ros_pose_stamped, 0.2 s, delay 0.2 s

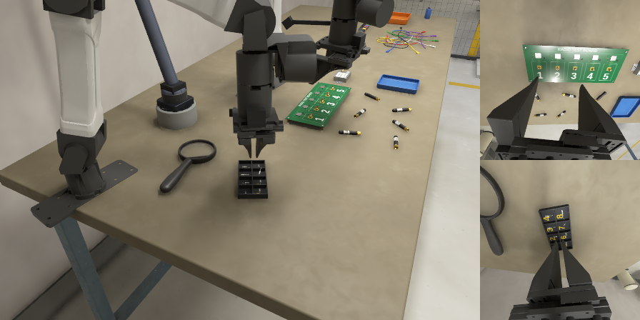R 301 -80 63, 9 -11 -99, 77 64 0, 9. L 265 241 107, -3 4 -100, -1 100 4, 75. Camera 633 -535 436, -51 64 -57, 79 62 -2
right_pose: {position: {x: 0.3007, y: -0.0804, z: 0.0629}, orientation: {x: 0.422, y: 0.904, z: -0.030, w: 0.066}}
right_gripper: {position: 0.0089}
left_pose: {position: {x: 0.2651, y: 0.2413, z: 0.1067}, orientation: {x: 0.004, y: -1.000, z: -0.022, w: 0.015}}
left_gripper: {position: 0.0750}

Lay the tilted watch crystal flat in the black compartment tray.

right_pose: {position: {x: 0.3073, y: -0.0714, z: 0.0361}, orientation: {x: 0.512, y: 0.854, z: -0.045, w: 0.075}}
